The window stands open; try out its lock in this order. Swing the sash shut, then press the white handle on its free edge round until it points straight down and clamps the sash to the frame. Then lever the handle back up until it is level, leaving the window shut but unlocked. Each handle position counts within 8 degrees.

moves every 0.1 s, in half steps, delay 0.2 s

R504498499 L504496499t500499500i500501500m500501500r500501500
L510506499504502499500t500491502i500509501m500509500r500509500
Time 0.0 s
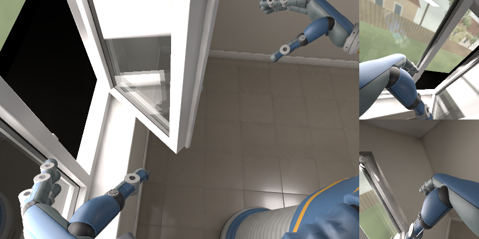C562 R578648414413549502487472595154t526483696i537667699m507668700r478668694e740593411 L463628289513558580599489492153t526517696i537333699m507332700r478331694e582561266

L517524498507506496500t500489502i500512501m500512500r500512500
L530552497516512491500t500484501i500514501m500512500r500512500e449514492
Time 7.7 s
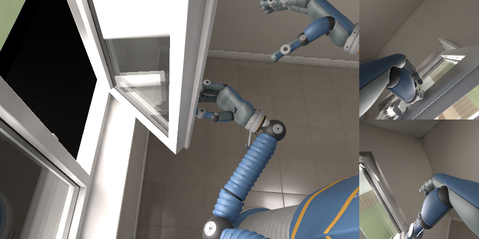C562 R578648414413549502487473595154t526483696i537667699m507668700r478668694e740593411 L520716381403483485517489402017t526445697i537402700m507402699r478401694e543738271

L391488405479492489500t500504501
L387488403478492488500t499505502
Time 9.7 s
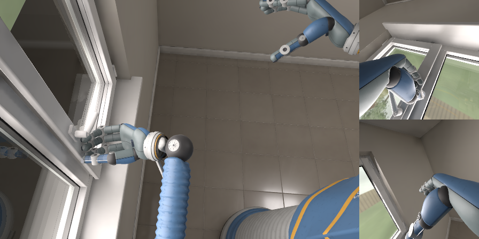C562 R578648414413549502487472595154t526483696i537667699m507668700r478668694e740593411 L434710331403501474519435426020t527448698i537402700m507402699r478402693e507697221

L514442566513502499500
L509438551523500495500
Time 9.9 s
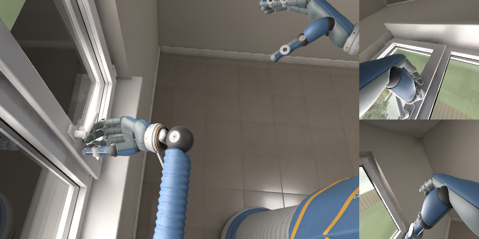C562 R578648414413549502487472595154t526483696i537667699m507668700r478668694e740593411 L435708336403501475518435427020t527448698i537402700m507402699r478402694e507696228

L507446534
L506448527518502499500
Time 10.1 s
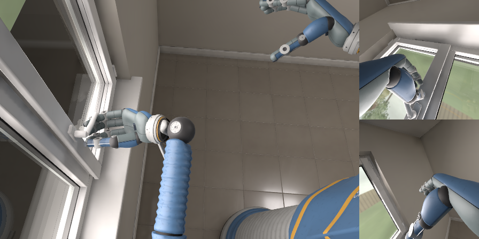C562 R578648414413549502487473595154t526483696i537667699m507668700r478668694e740593411 L435705342403503474518435426020t527448698i537402700m507402699r480403693e507695233

L506464522r498499500
hold
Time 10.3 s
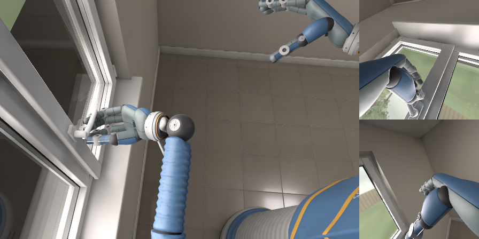C562 R577648413413549502487472595154t526483696i537667699m507668700r478668694e740593411 L435702344403505475517438423020t527448698i537402700m507402699r480401694e507695235

Lr497500500
hold
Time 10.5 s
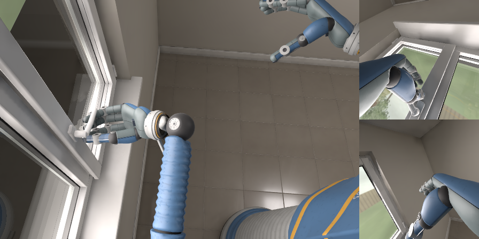C562 R578648414413549502487472595154t526483696i537667699m507668700r478668694e741593411 L435701344403505476516438423020t527448698i537402700m507402699r480401693e507694236

L506474516516500499500
L505468517527502497500r496498501
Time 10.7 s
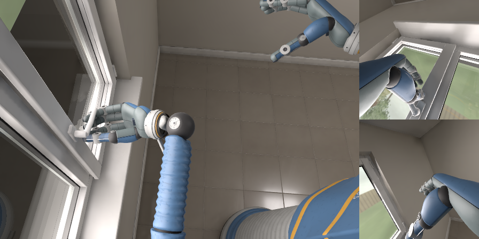C562 R578648414413549502487473595154t526483696i537667699m507668700r478668694e741594411 L435701345403505475516439423020t527448698i537402700m507402699r480402693e507694236

L498464518533504494500
L485468514529506496500r496497501
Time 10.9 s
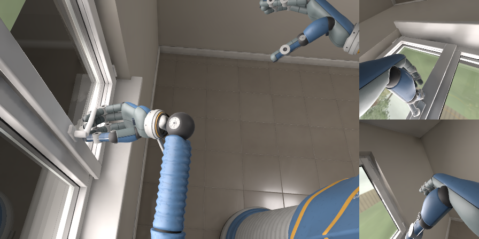C562 R578648414413549502487473595154t526483696i537667699m507668700r478668694e741594411 L435701345403506476516440422020t527448698i537402700m507402699r480403693e507694236

L480480508521506500500r496498500e495486483
L486502502516504499500r496498500e495486483
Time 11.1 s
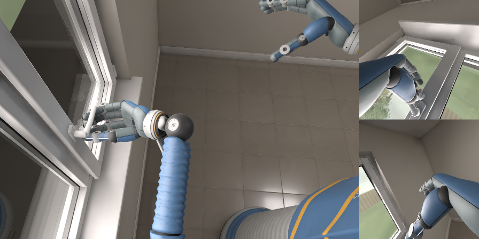C562 R578648414413549502487473595154t526483696i537667699m507668700r478668694e741594411 L435701346403509478514445418020t527448698i537402700m507402699r479402694e507694235

L511512500514500501500r496498500
R506498500 L548514499
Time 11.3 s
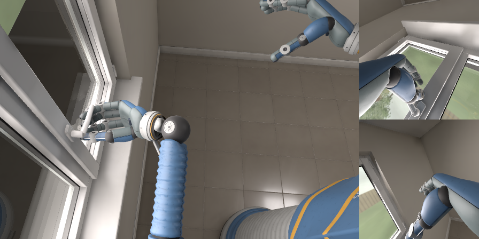C562 R578648414413549502487473595154t526483696i537667699m507668700r478668694e741594411 L433701346403510480512447416020t527448698i537402700m507402699r478402693e506694233

L573496503r498498501
L578462508506500503500r499500501
